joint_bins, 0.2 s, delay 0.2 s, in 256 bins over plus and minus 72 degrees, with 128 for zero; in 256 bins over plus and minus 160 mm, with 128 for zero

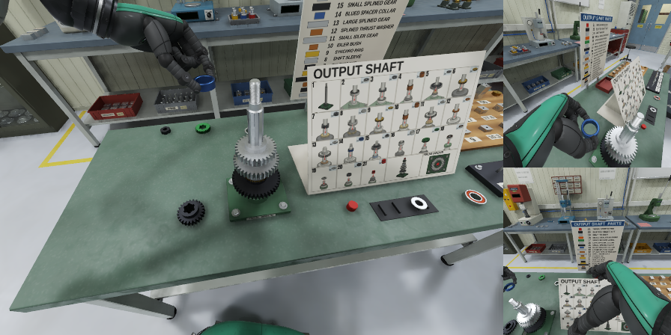R joints 125 69 -61 93 -71 86 -132, 502 -258 461, 0 61 -79, 100 0 0, 96, tips 15 -12 123, 21 106 124, 4 106 125, -13 107 122, -28 104 102. L joints 81 61 -41 110 99 -71 41, 519 136 284, -18 -58 -79, -95 30 0, 19, tips 15 -22 124, 15 -68 125, 6 -45 63, -10 -43 56, -22 -42 51. Torso joints 155. Base. Camera 192 10 430, 66 9 -75, 11 -99 -3

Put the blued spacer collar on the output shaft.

128 128 128 128 128 128 128 255 128 128 128 128 128 128 128 128 128 128 128 128 128 128 128 133 123 126 127 129 126 130 12 128 129 129 128 127 129 128 128 128 128 128 128 128 128 128 128 128 128 128
